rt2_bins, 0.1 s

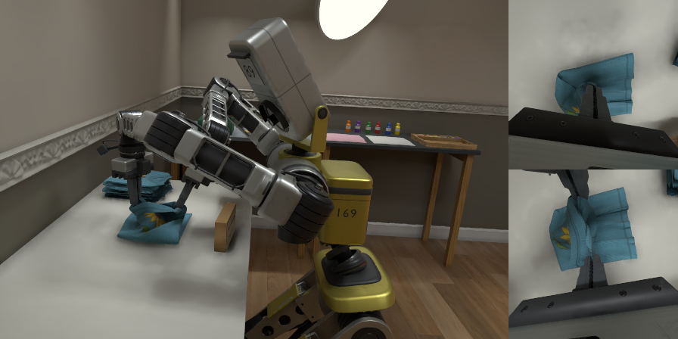R 337 -78 862, 41 0 -91, -1 -100 0, 3. L 460 -83 861, -4 -2 -100, -42 -91 3, 3. Base. Camera 163 977 1255, -1 -96 -27, -100 0 6

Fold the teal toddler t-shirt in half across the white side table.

0 129 126 127 128 129 128 255 131 126 127 131 125 141 255 128 128 128
